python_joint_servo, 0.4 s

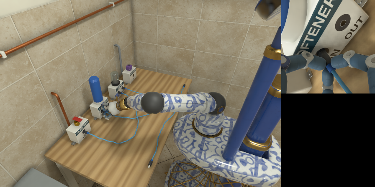R joints -49 68 -54 108 154 39 71, 697 70 50, 81 5 -59, -59 -2 -81, 11, tips 0 -12 130, 12 7 132, -12 7 133. Torso joints 531. Camera 80 756 907, 35 -70 -63, -91 -42 -3
arm.servo_j([-0.851, 1.192, -0.947, 1.881, 2.690, 0.689, 1.235])
arm.gripper.move(0.011)
arm.move_thumb(0.000, -0.012, 0.130)
arm.move_index(0.012, 0.007, 0.132)
arm.move_middle(-0.012, 0.007, 0.133)
torso.move(0.531)

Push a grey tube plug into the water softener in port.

arm.servo_j([-0.852, 1.189, -0.946, 1.886, 2.687, 0.689, 1.235])
arm.gripper.move(0.012)
arm.move_thumb(0.000, -0.014, 0.130)
arm.move_index(0.013, 0.007, 0.133)
arm.move_middle(-0.014, 0.007, 0.133)
